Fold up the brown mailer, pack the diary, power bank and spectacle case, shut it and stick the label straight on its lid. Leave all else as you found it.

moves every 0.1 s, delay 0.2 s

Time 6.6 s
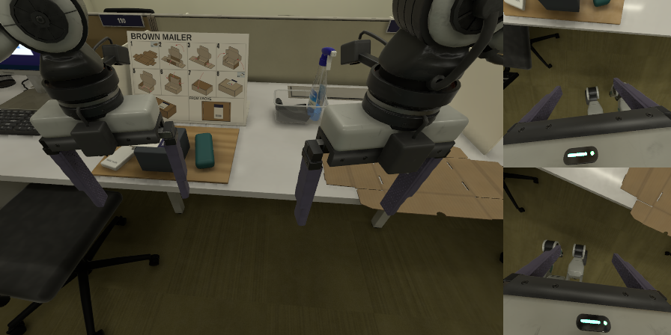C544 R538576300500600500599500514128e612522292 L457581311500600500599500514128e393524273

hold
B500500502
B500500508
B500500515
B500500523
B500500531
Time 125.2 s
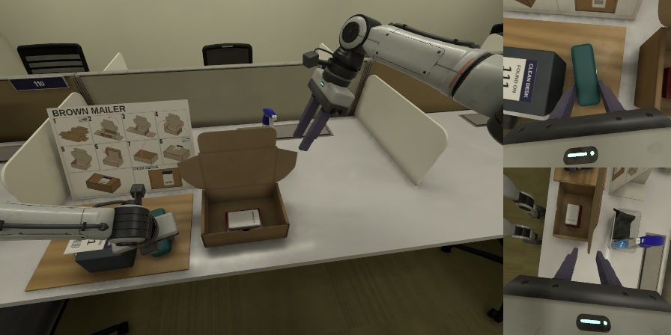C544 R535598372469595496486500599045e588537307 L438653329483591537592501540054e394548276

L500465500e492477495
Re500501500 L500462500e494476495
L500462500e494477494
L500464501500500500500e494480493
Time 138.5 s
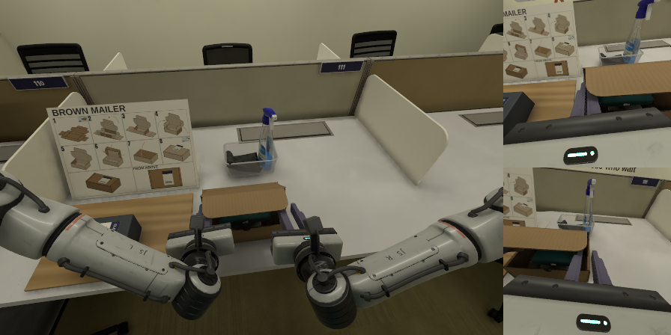C544 R527624337489542590599506509022e602569294 L471629340485543589598496519002e420558289

R519499510495489492504
R513498512489480486500e533453487
R507497513485472480507e530443487
R504496513484470479500e520443490
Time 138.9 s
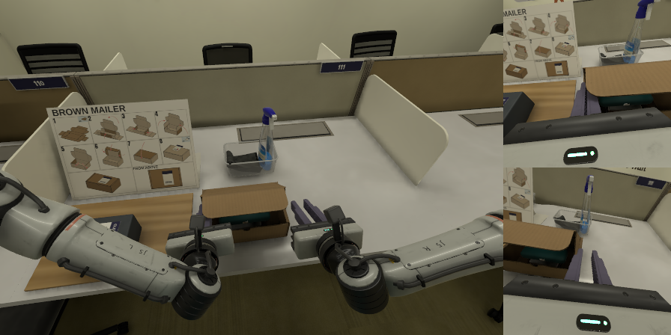C544 R535623341480551583596494526022e616556289 L471629340485543589598496519002e420558289

R503495512484472481511
R500492509486474483500
R498489505488477485500
R499488504489480486500
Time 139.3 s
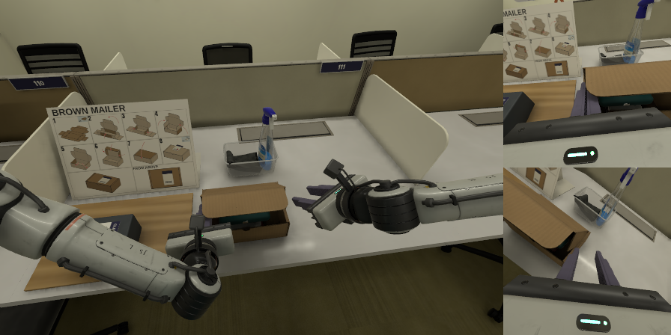C544 R536621346468575558572479566040e619533287 L471629340485543589598496519002e420557289

R499486503490481486522e476458509
R497482501490481485500e481475507
R495479497489480485500e485489508
R491478494488479485517e485498511
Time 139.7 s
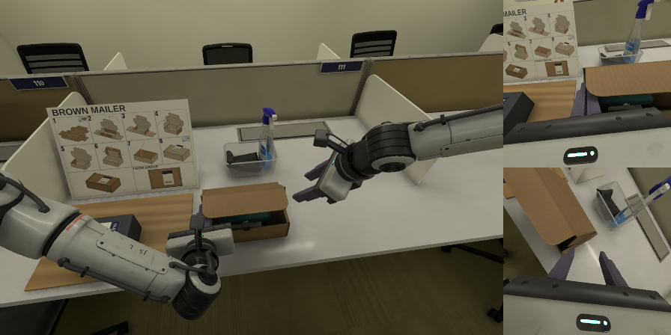C544 R535614348472588537545478587062e611516291 L471629340485543589598496519002e420557289

R481476492487476484500e472503521
R469475490486474482500e452498528
R456483489489479485500e441494527
R448495489493487491500e440496522
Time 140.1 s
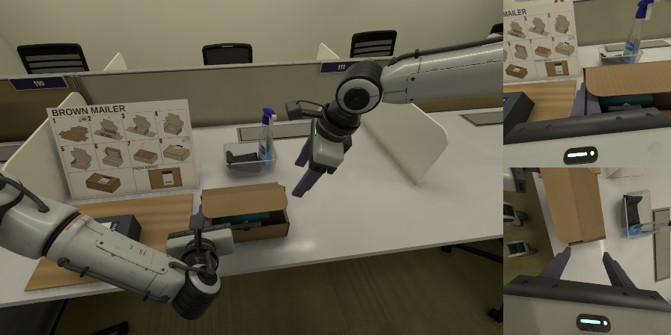C544 R527604345486598512507489599079e597515299 L471629340485543589598496519002e420558289

R446501490496491494500e442500517
R447503491497493495500e443503512
R455509492497494496500
R466517494498496497500 L500500500501500499520
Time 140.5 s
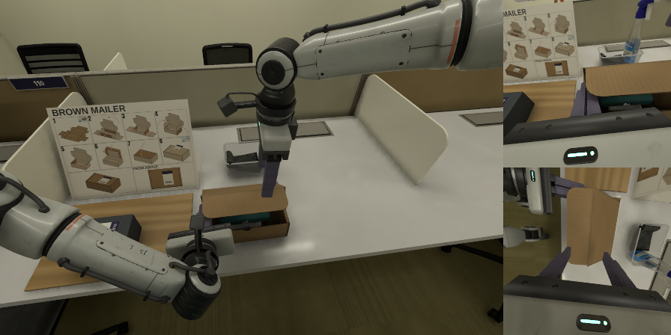C544 R504603340497600502490498599079e571515307 L471629340485543589598496519002e420558289

R481525497499498499500
R493528500
R500519501
R501507501
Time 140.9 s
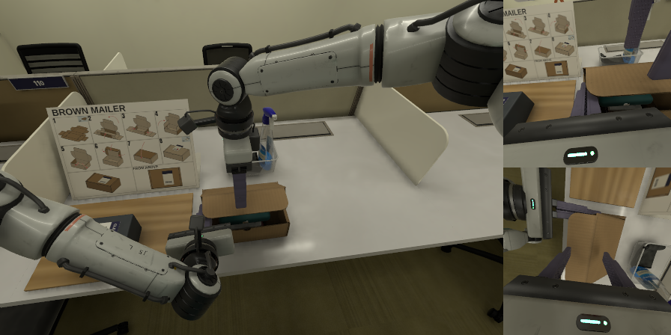C544 R495612338500600499486501599080e560522309 L471629340485543589598495519018e420558289

hold
hold
hold
hold
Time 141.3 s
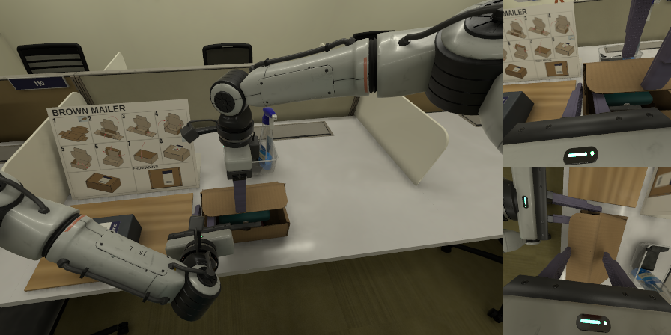C544 R495614338500600500486500599079e560523309 L471629340485542589598495519022e420558289

L502493487
L504487474e502499501
L502488473e502498501
L497492481
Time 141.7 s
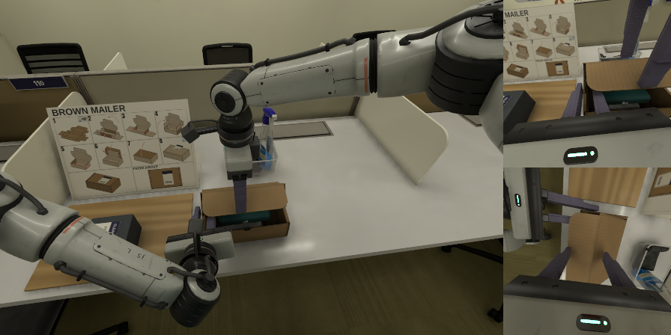C544 R495614338500600500486500599079e560523309 L472626335485542589598495519022e420557289

L488496489
L481499494500500501500e479500493
L479500499498503503500e472498489
L482503503496508507495e468495486
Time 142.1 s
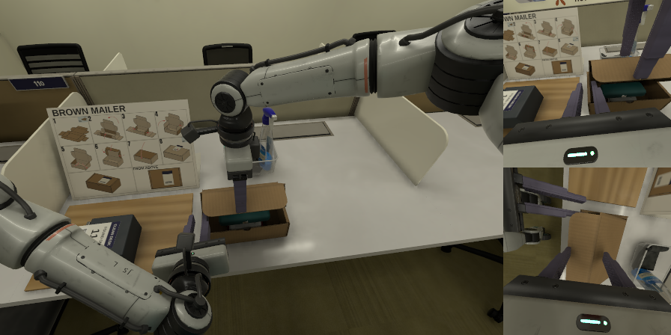C544 R495614338500600500486500599079e560523309 L468623329485542589598495519022e416557287

L489504508491518515500e462487482
L495505512487527522490e458480478
L498504514484532525500e461479475
L500505515483534527492e473470483
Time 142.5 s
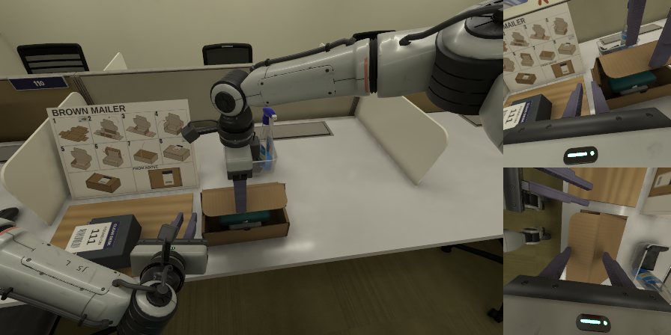C544 R495614338500600500486500599079e560523309 L462625332497552585598517493017e400552279

Re499500500 L500505515483535527500e494454498
L501506514483534527500e513442510
L501505514483534527500e533437517
L500506513484532526492
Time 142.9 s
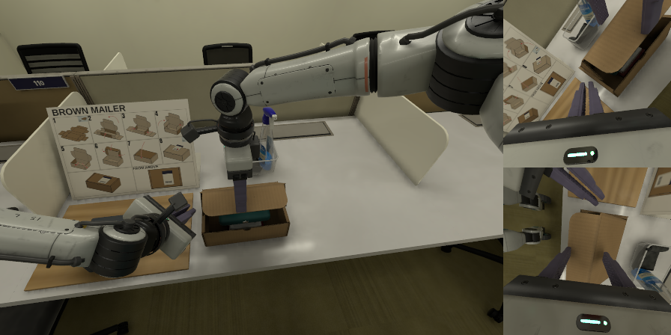C544 R495614338500600500486500599080e560523309 L462628338511574567568543441008e396534277

L501507512486527522500e548460517
L505511510489520517500e536485514
L508515506494512509500e518508511
L509519502e504522508
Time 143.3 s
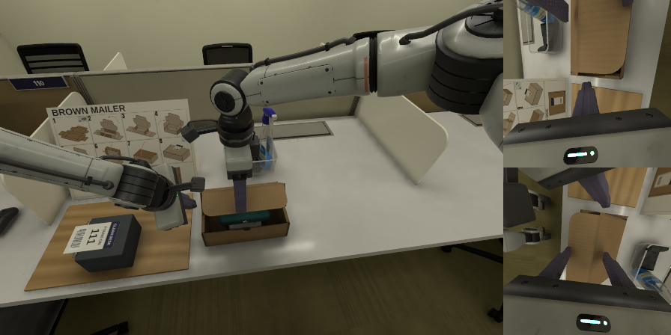C544 R495614338500600500486500599079e560523309 L463631344507589546523543413000e414517285

L506520500e496526505
L502518499e491527502
L499511500500500500500e492518500
R500501500
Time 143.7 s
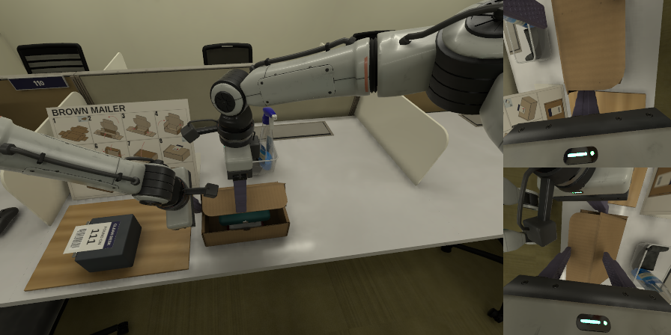C544 R495614339500600500486500599079e560523309 L466638345507589544519542411000e413527287

L499508499
hold
R500502501500500500497
R501509500
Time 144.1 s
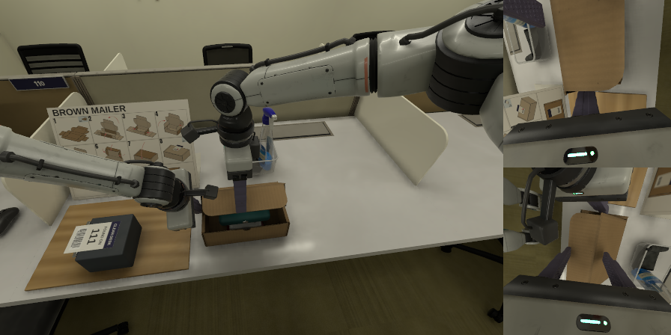C544 R495614339500600500486500599079e560523309 L466638345507589544519542411000e412528287

R502517499501499500491
R502520499503499500500e500504501
R501518501506500501492e500498500
R500514503511500501500
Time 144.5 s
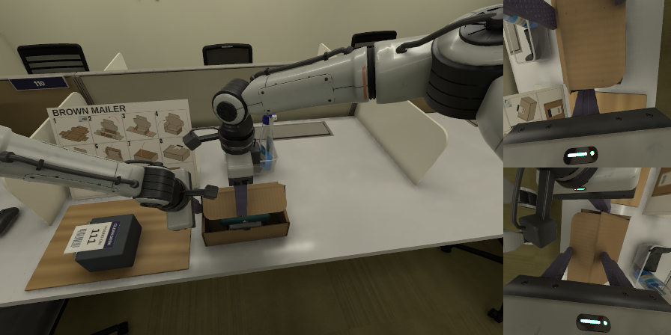C544 R496619338499600502485498599071e560525310 L466638345507589544519543411000e412528287

R500510505515500502494
R500507505516500502500
R500507505516500502493e498490497
R500506505517500502500e499498499
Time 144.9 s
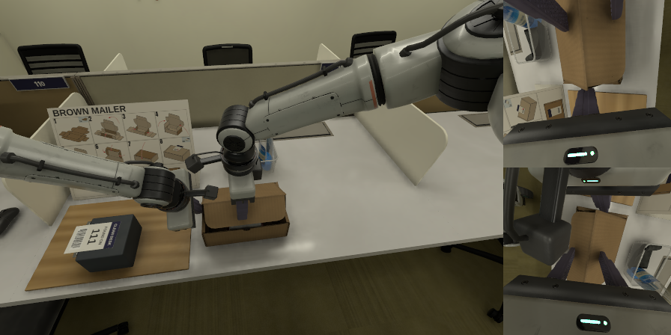C544 R495624339497598521486478597060e561520309 L466638345507589545519543411000e412528287

R500505506517500502494e502507502
R500506506517500502500e502514504
R500507506517500502497e499518504
R500510504517500502500e495520504
